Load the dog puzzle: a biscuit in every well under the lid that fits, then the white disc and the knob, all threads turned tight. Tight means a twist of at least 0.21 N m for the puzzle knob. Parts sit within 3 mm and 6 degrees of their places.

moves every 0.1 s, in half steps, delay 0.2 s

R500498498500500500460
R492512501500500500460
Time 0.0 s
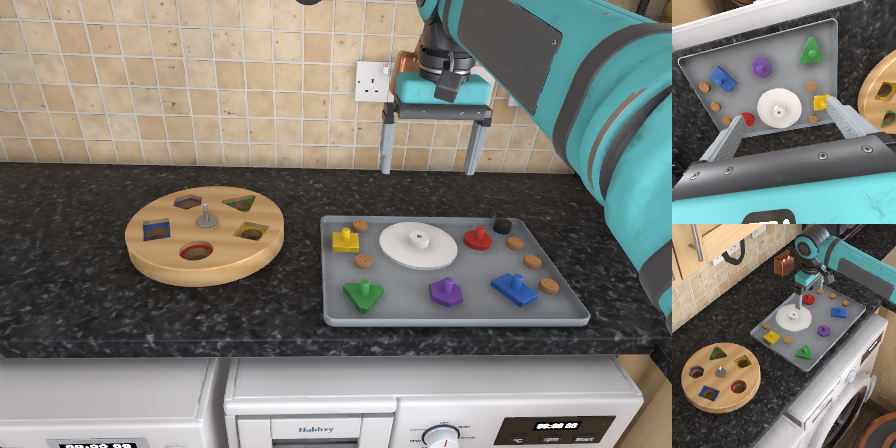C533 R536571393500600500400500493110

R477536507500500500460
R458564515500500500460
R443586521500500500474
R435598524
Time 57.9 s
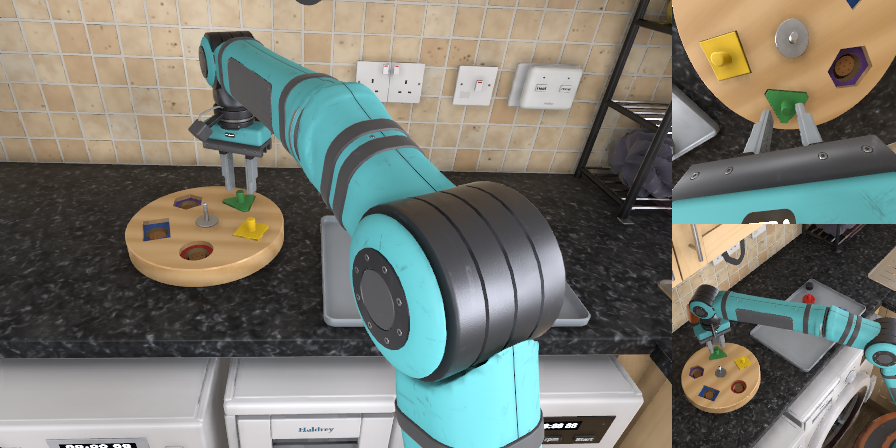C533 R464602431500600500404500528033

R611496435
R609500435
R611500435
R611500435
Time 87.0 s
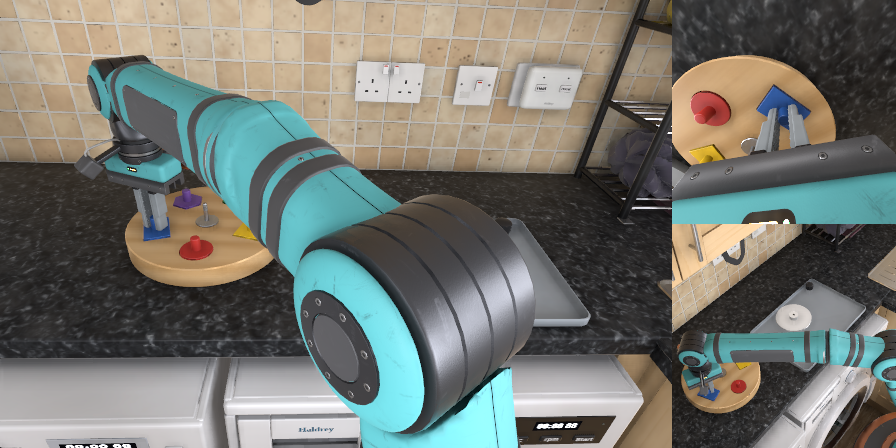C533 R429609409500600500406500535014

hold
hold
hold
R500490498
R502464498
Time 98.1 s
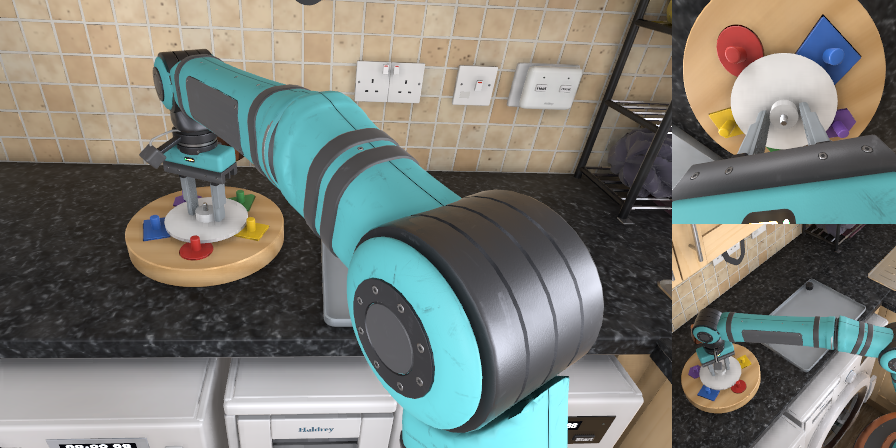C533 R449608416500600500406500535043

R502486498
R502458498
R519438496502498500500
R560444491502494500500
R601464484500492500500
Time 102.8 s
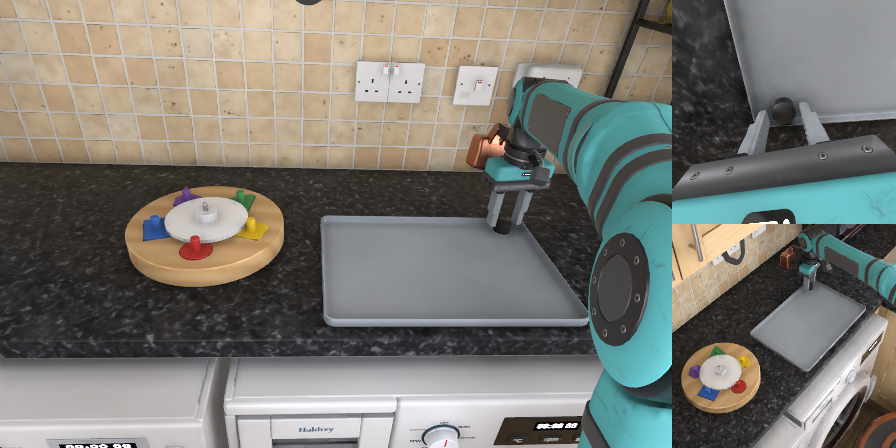C533 R587617432500600500402500481043

hold
hold
R498496498500500500485
hold
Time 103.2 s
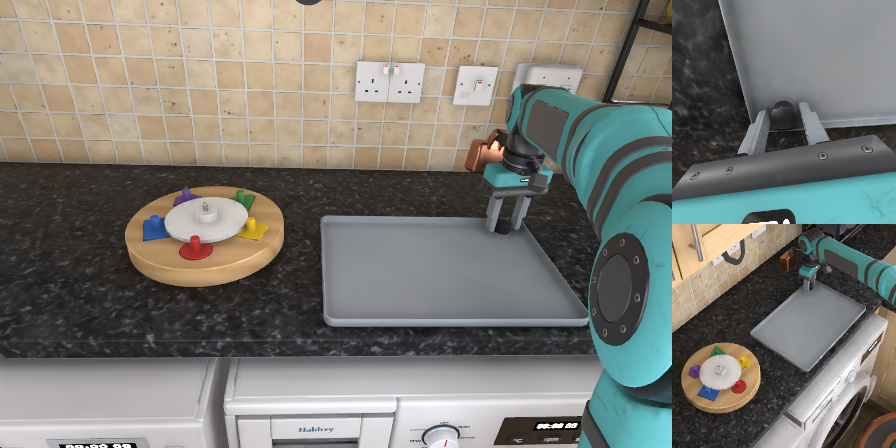C533 R587618431500600500402500481043

hold
hold
R496482498500498500495
R490454497
R462438495500492500500
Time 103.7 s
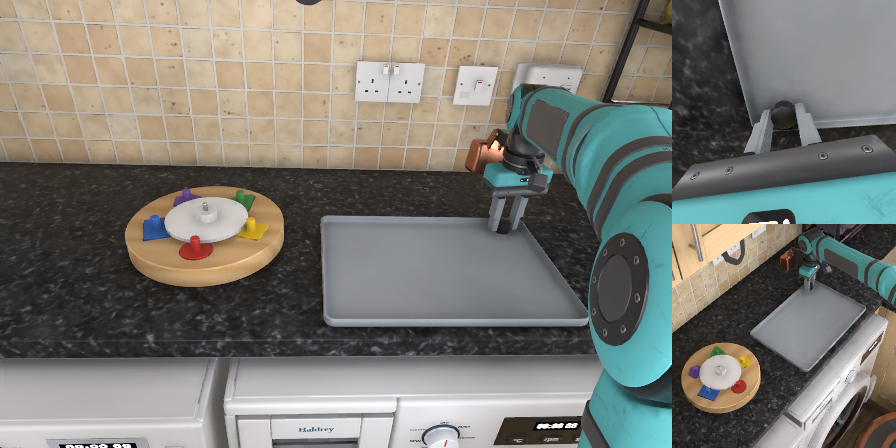C533 R587618431500600500402500481031

R421446490502486500500
R383464486500478500500
R365478483500474500500
R361482483500470500500
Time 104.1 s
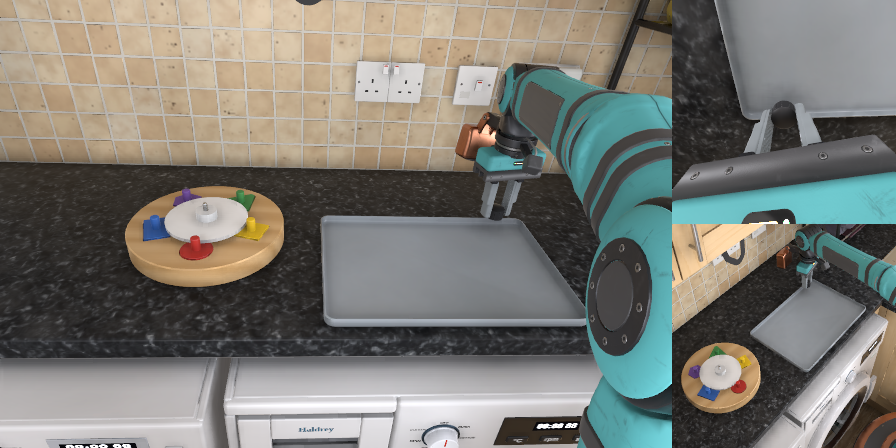C533 R576609430500600500404500473031

R363484485500468502500
R363484483500468502500
R363484483500468502500
R361484483500466502500
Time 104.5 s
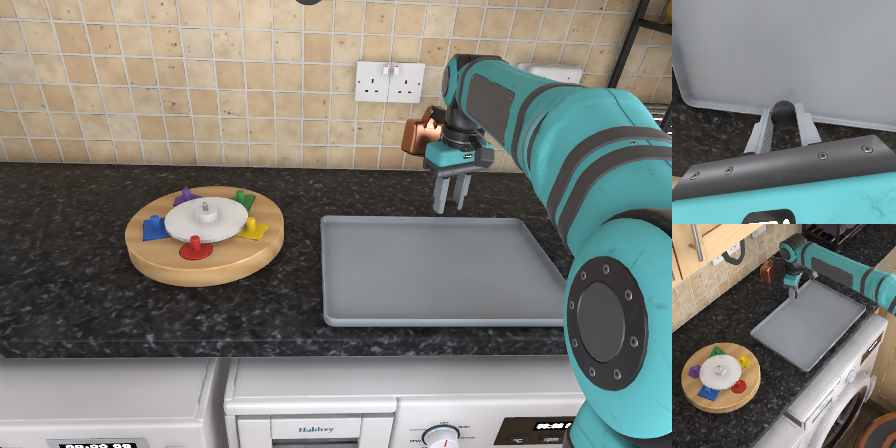C533 R552606428501600500411501455031

R361484483500466502500
R363484483500466502500
R363484483500466502500
R363484483500464502500
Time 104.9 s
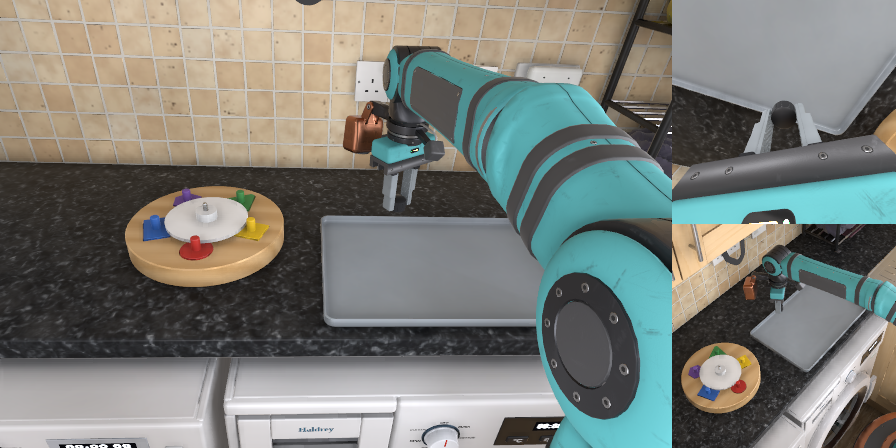C533 R527604425500600500422500438031

R363484485500464500500
R363486485500464500500
R363486485500466502500
R363484483500466502500
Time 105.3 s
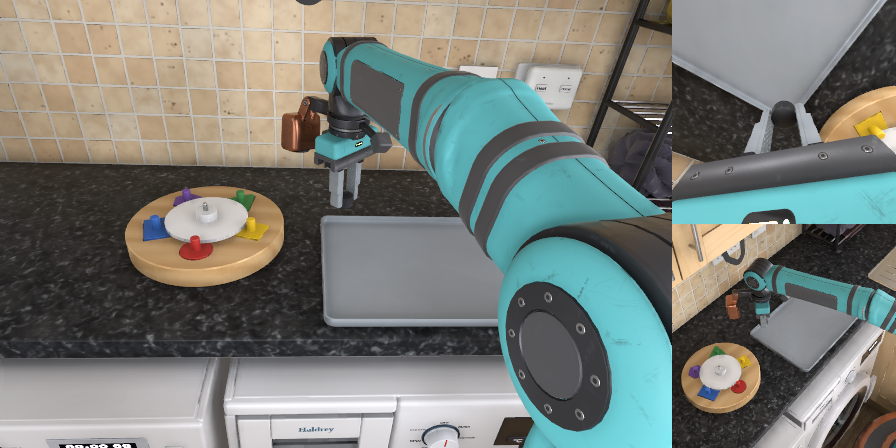C533 R503601422501600500438501422031

R365484483500466502500
R365484483500466502500
R365484483500468502500
R367484484500470502500
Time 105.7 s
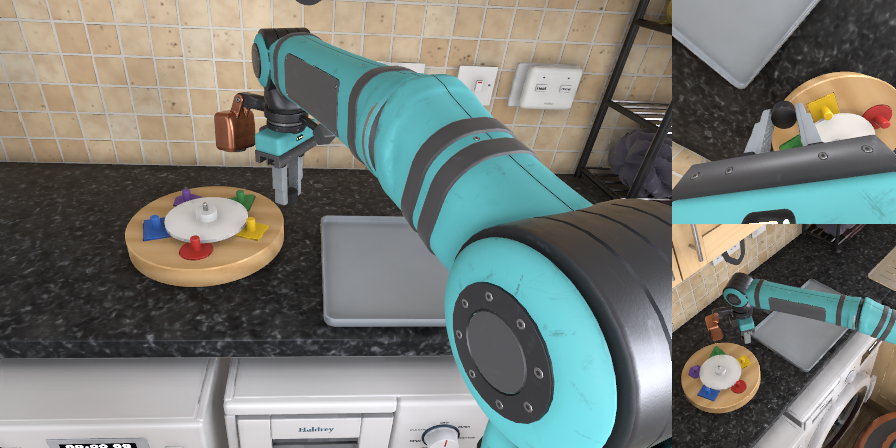C533 R478599419501600500455500410031

R371488486500472502500
R389494486500474502500
R415504489500476500500
R449508492500482500500
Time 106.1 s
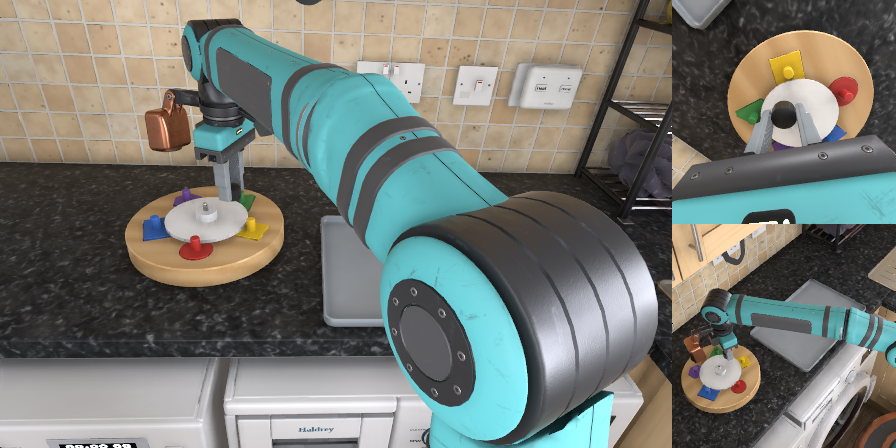C533 R455597417500600500472500404031

R476506495
hold
hold
hold
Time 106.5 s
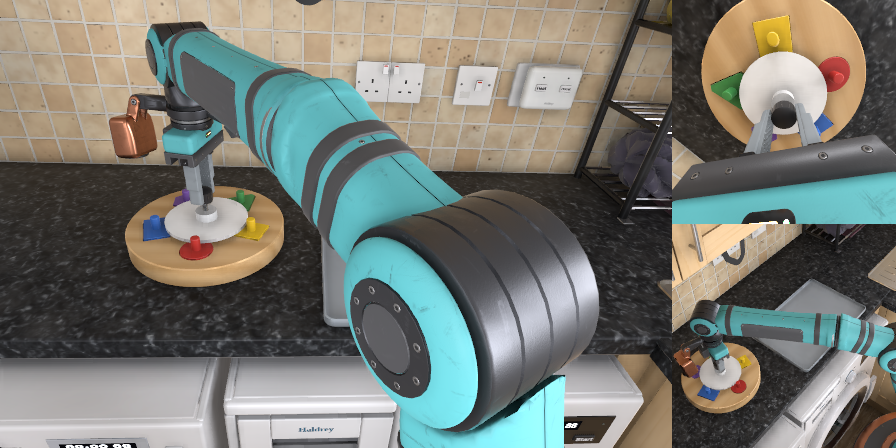C533 R448598416500600500480500402031

hold
hold
hold
R506498499
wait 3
R502496498
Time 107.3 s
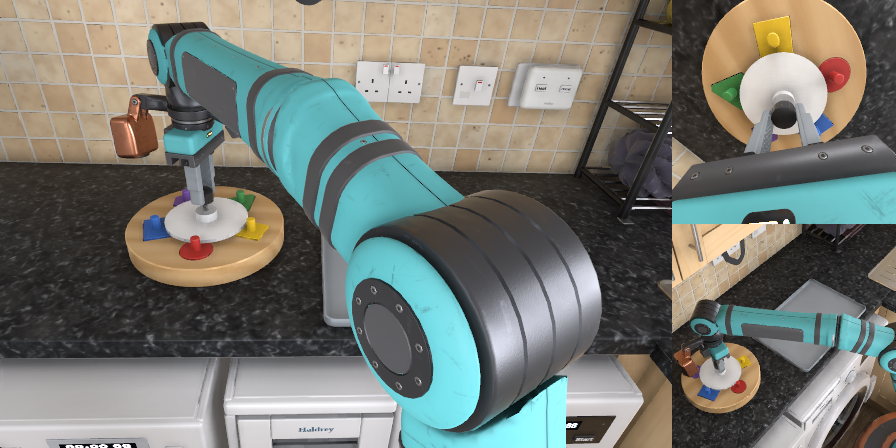C533 R448598416500600500480500402031

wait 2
R502500498
R502504498
R502508498
R502508498
R502510498
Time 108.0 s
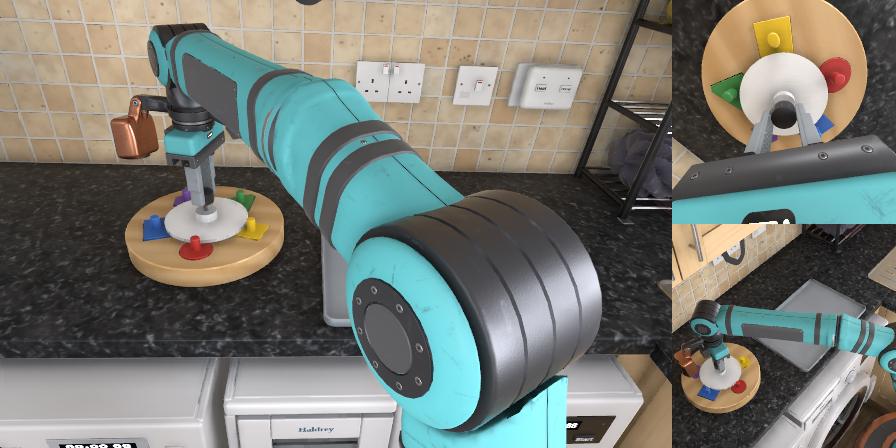C533 R448600416500600500480500402031

R502510498
R502510498
R502510498
R502510498
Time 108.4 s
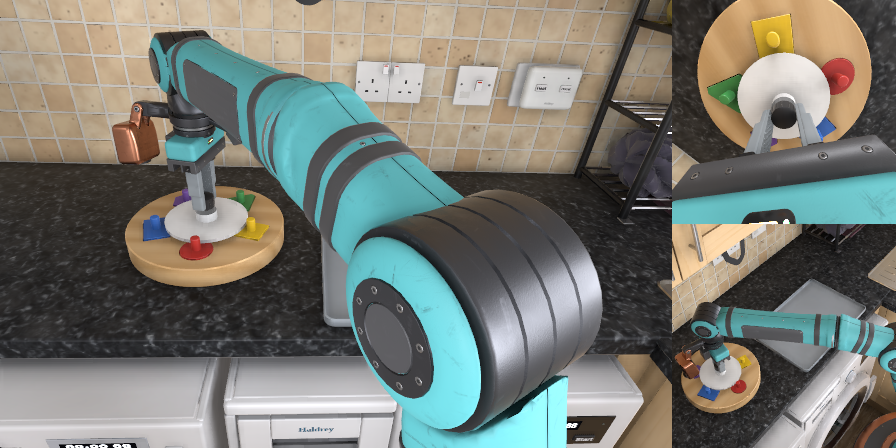C533 R448602416500600500480500402031

R502496498
hold
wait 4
R502496498500546500500
R502496498500592500500
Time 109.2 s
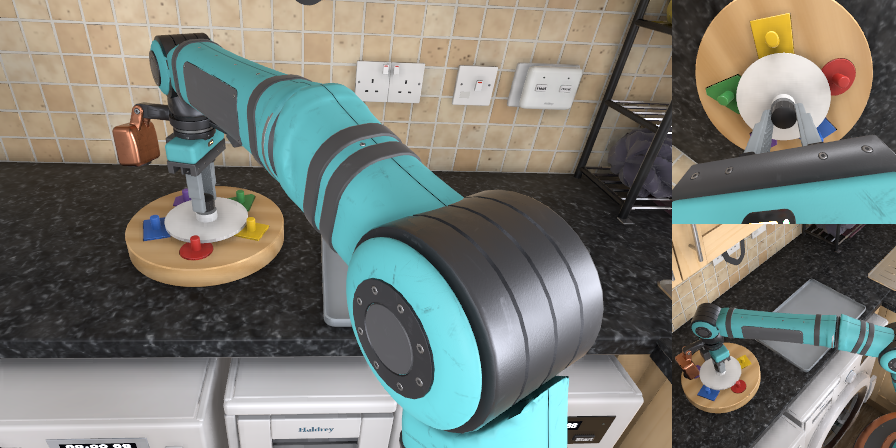C533 R448602416500600500480500402031

R502496498500624500500
R502498498502630500500
R502498498502632500500
R502498498502632500500
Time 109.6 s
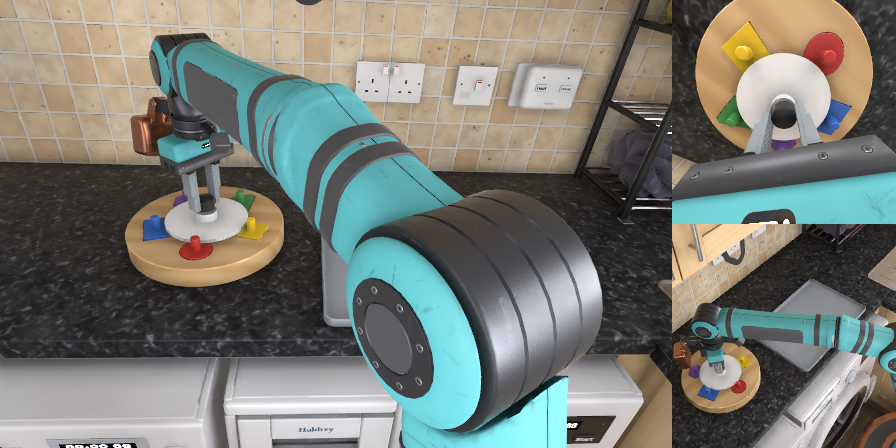C533 R448602416500600500419500442031

R502498498502632500500
R502498498502632500500
R502498498500634500500
R504498499500634500500
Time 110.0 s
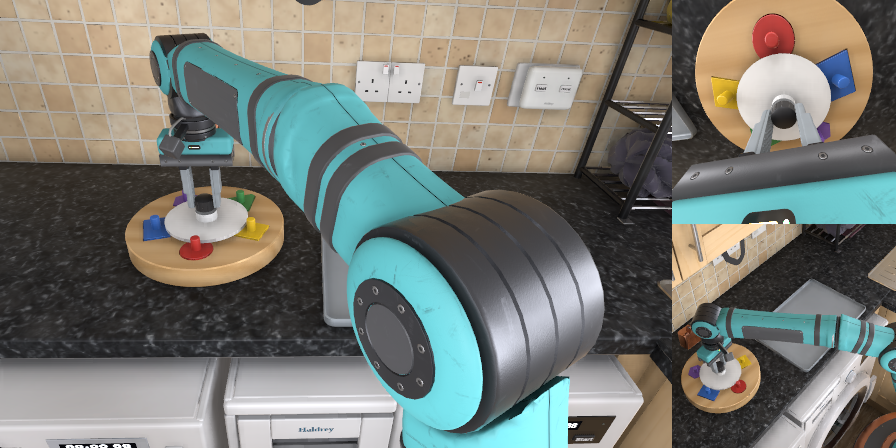C533 R448602416500600500400500509031

R504498499500634500500
R504498499500632500500
R502498498500632500500
R502498498500632500500
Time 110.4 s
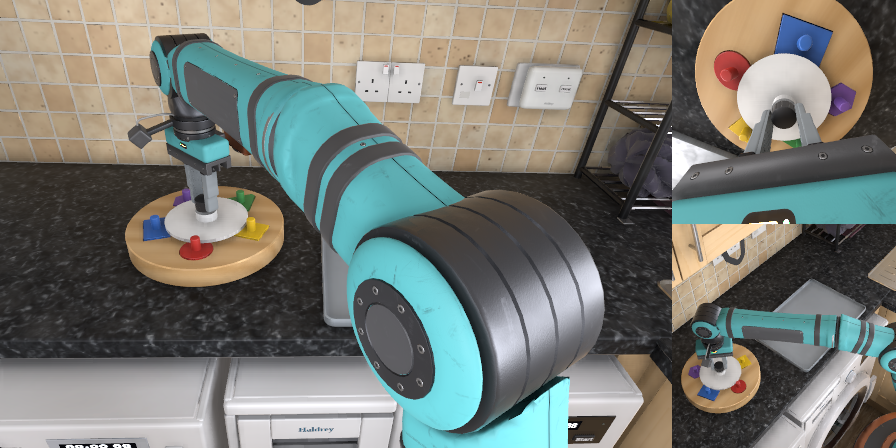C533 R448602416500600500448500585031

R502498498500632500500
R502498498500632500500
R504498499500634500500
R504498499500626500500
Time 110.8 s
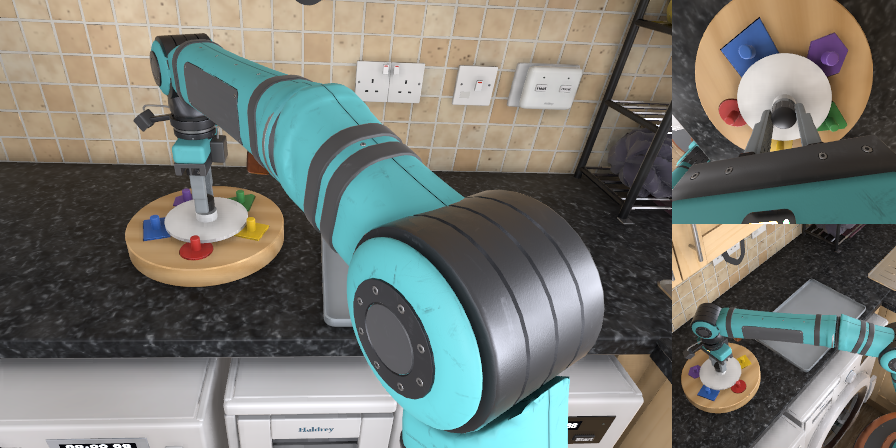C533 R448602416500600500517500599031

R504498499500588500500
hold
hold
hold
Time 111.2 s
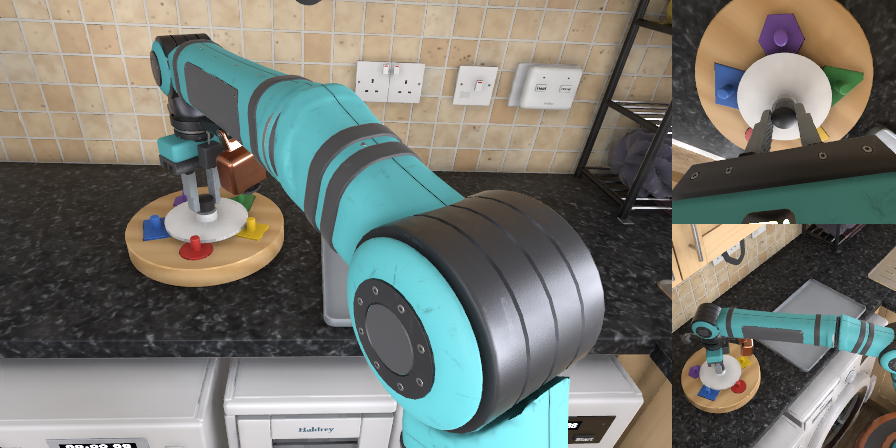C533 R448602416500600500569500572031

hold
R502496498
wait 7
R502496498500500500510
R502496498500500500507
hold
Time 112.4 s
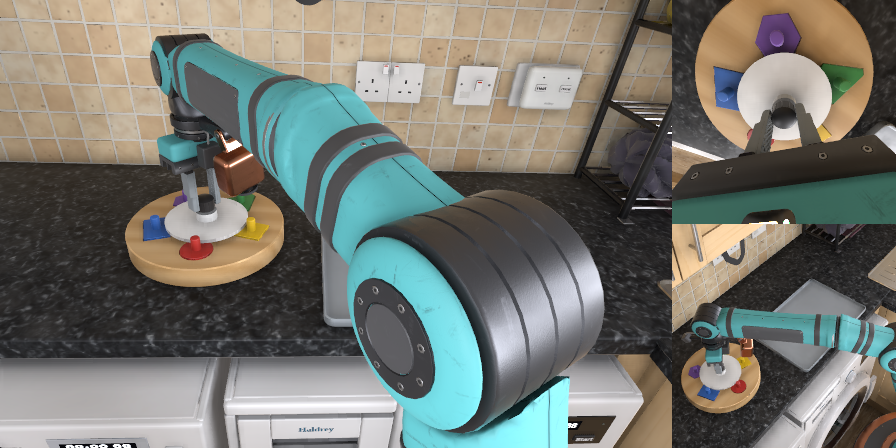C533 R448602416500600500569500572035

hold
R502498498500490500500
R502498498502450500500
R502498498502406500500
R502496498500378500500
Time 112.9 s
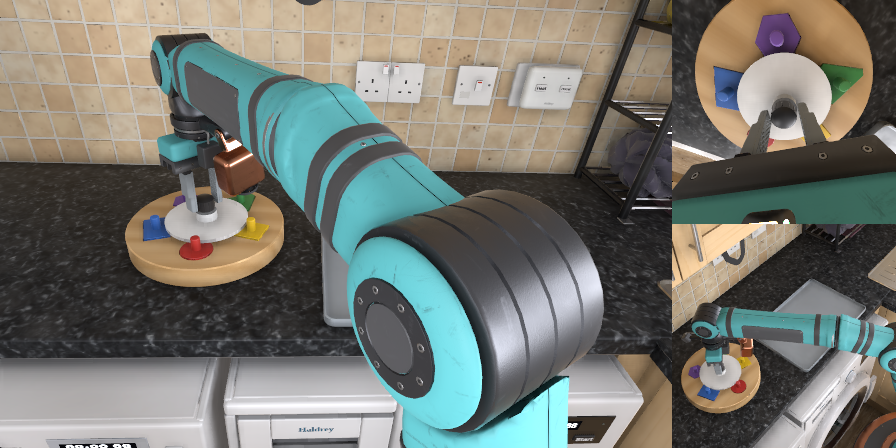C533 R448602416500600500567500575038

R502496498500368500500
R502498498500366500500
R502498498502366500500
R502496496502366500500
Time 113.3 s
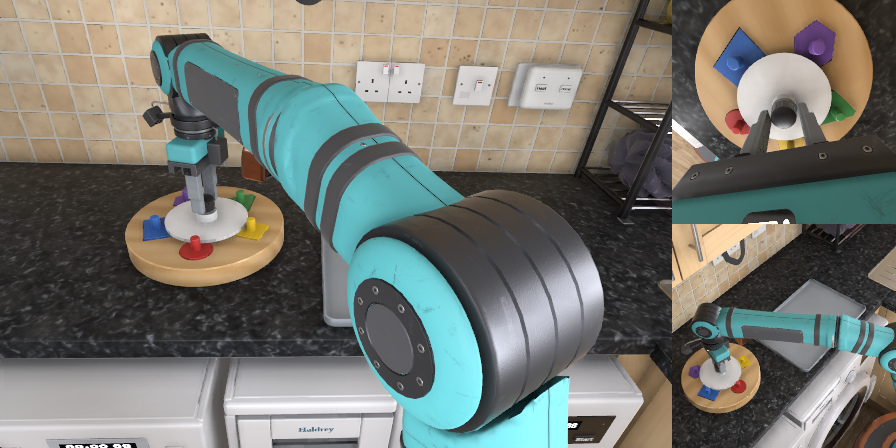C533 R448602416500600500500500600038

R502496498500366500500
R502496498500366500500
R502498498500368500500
R502498498502368500500
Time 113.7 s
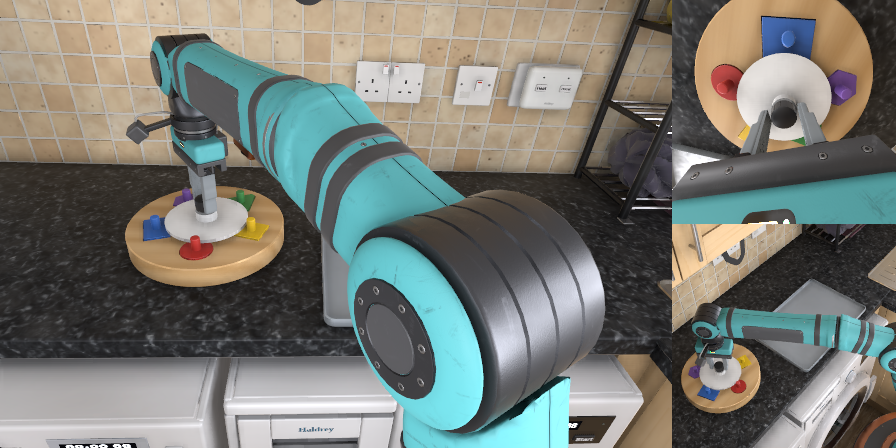C533 R448602416500600500426500567038

R502496496502366500500
R502496498500366500500
R502496498500366500500
R502498498500366500500
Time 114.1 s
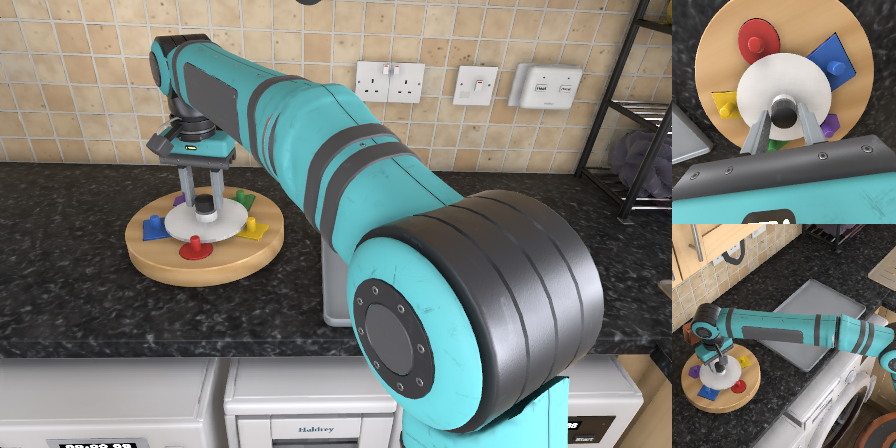C533 R448602416500600500400500490038

R502498498500366502500
R502496498500366500500
R502496498500366500500
R502496498500366500500
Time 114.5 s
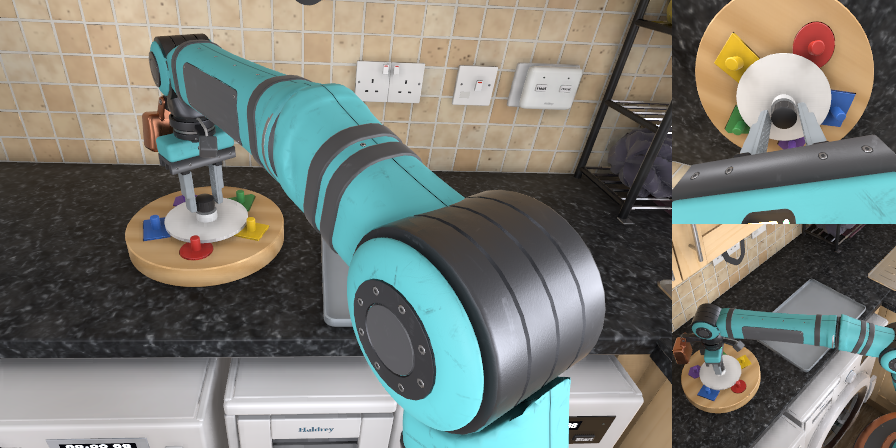C533 R448602416500600500440500420038

R502498498498368500500
R502498498498368500500
R502498498500366500500
R502496498500366500500
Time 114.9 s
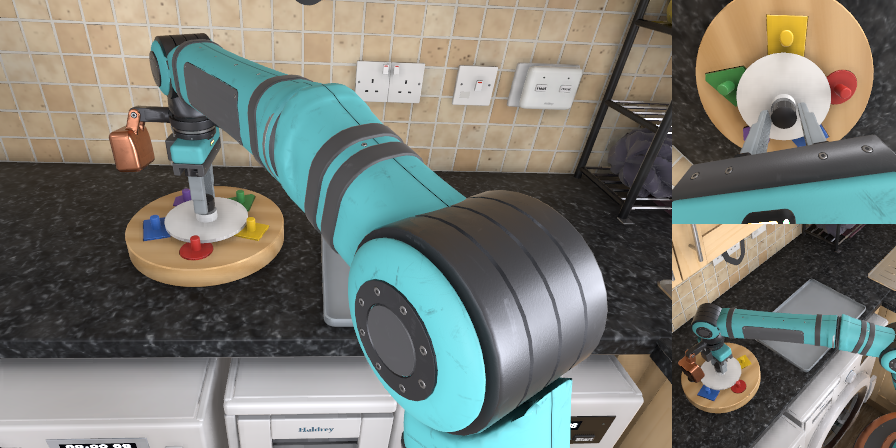C533 R449602416500600500518500402038

R502496498500366500500
R502498498500366500500
R502498498500366500500
R502496498500366500500
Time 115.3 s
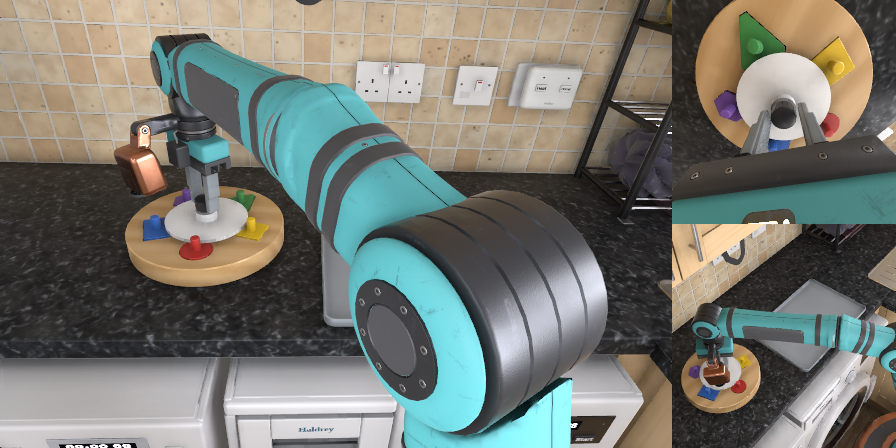C533 R448602416500600500585500447038

R502496498500378498500
R502498498500418498500
R502498498500460500500
hold
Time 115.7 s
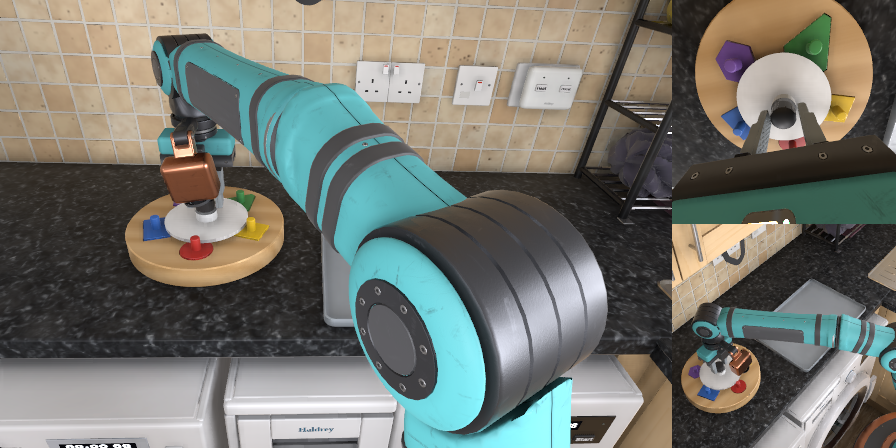C533 R449602416500600500596500528038

R502496498
hold
hold
R502496498500502500490
hold
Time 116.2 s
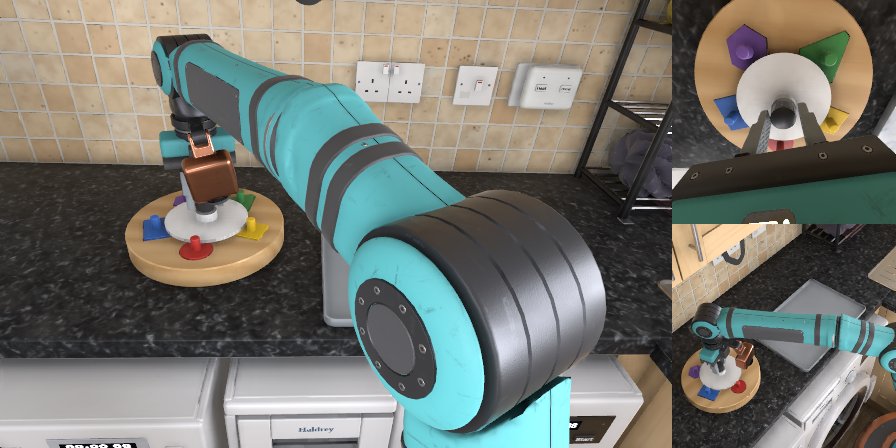C533 R449602416500600500594500533038

hold
R502498498500500500495
hold
R502498498500528500500
R502498498500574500500
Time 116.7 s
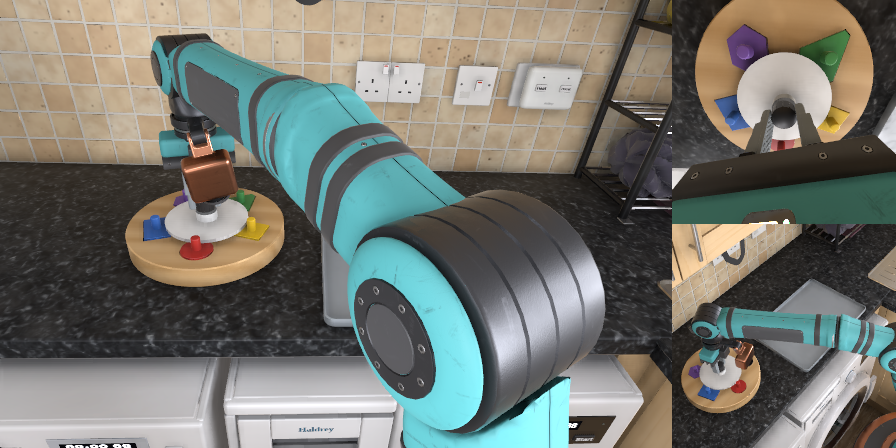C533 R448602416500600500595500533031

R502498498500612500500
R502498498500628500500
R502498498500632500500
R502498498500634500500
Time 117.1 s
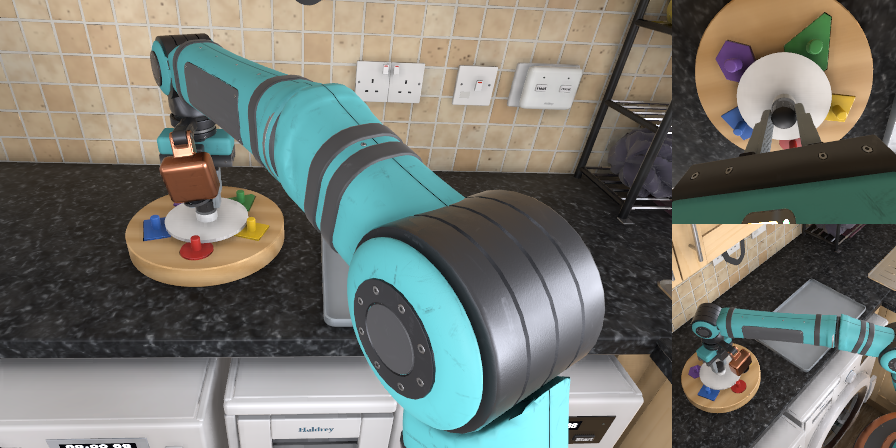C533 R448602416500600500599500487031

R502498498500634500500
R502498498500634500500
R502498498500634500500
R502498498500634500500
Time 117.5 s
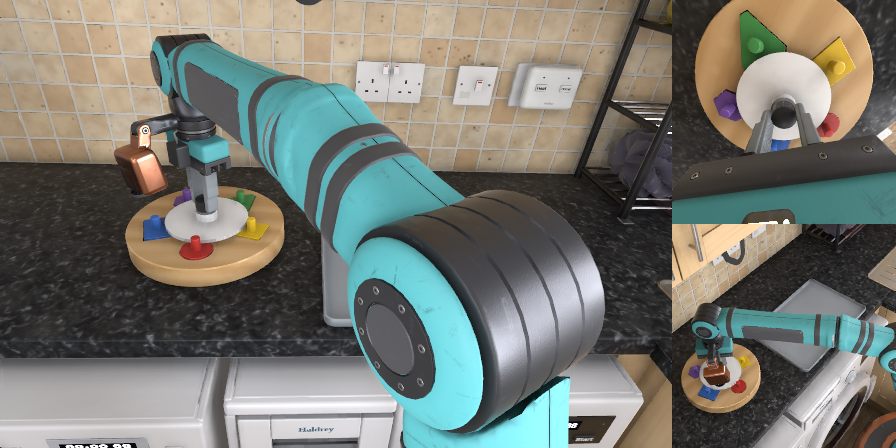C533 R448602416500600500549500413031

R502498498500634500500
R502498498500634500500
R502498498500634500500
R502498498500634500500
